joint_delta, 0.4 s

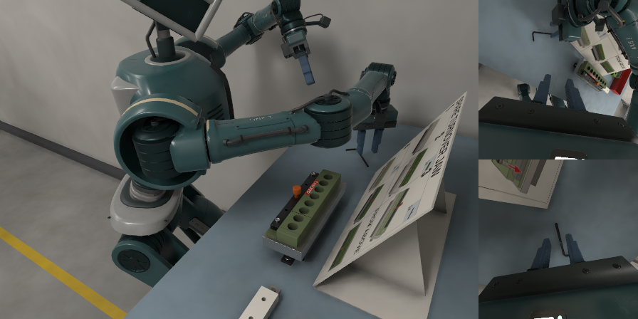R joints 93 -6 -95 54 -84 87 -35, 522 73 46, -1 0 -100, -100 -9 1, 30. L joints 97 64 -64 130 -73 80 -117, 365 148 224, 28 -46 -84, -19 -88 43, 30. Torso joints 328. Base. Camera 232 -778 586, -7 83 -55, 100 4 -6

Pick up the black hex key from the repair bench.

R476502483510481473509500 B500500500
